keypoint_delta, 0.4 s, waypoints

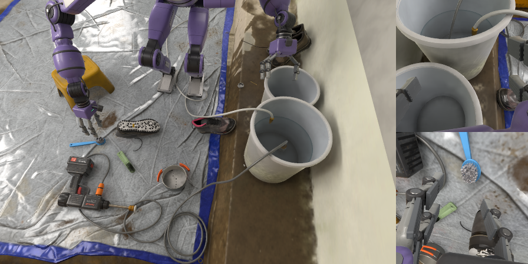R -527 1128 647, 8 95 -29, 32 25 91, 67. L 382 788 712, -2 60 -80, -99 -13 -8, 128. Camera 1265, 2 87 49, 100 -3 0

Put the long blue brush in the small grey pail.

R496515507493499498493502497 L500500500
